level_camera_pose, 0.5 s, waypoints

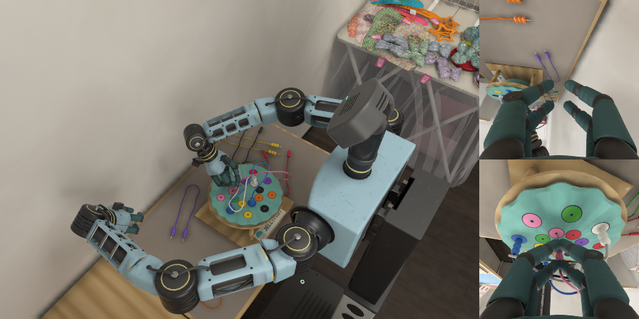R -19 1198 835, 51 85 -15, 30 0 96, 0, tips 19 -4 132, 19 5 133, -19 5 132, -19 -6 132. L -315 1138 660, 26 82 51, -90 1 45, 14, tips 19 15 131, 19 -15 131, -19 -15 131, -19 15 131. Base. Camera 1360, 0 79 61, 100 0 0
R495799459551585485530500596000t500500500i500500500m500500500r500500500 L421784415526582551410501545014t500500500i500500500m500500500r500500500 B500500500

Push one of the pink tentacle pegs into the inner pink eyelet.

R495801459t500523486i500465475m500467477r500533476 L421784415526582551411501545014i500501500
